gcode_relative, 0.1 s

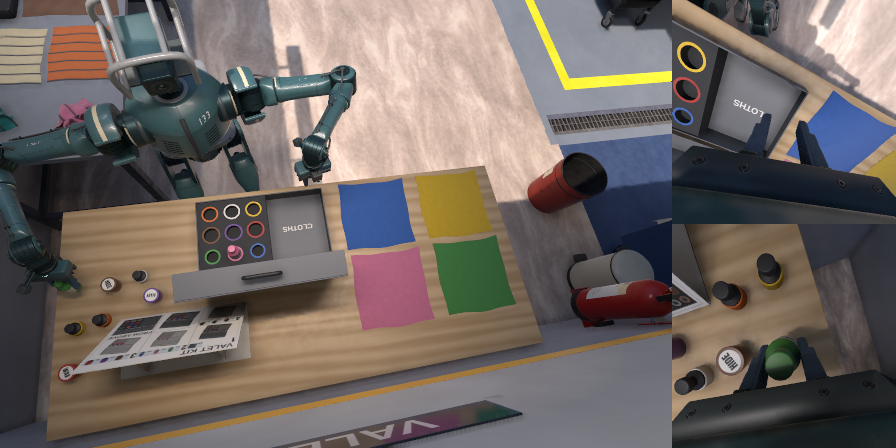R 373 -542 88, 33 -12 -94, -34 -94 0, 38. L 365 319 206, 2 -1 -100, 1 100 -1, 36. Base. Camera 829 85 1287, -25 22 -94, 41 91 10

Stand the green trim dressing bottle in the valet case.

T1 G91 G1 X1.0 Y9.3 Z14.0 A0.0 B0.0 C0.0 S32.2
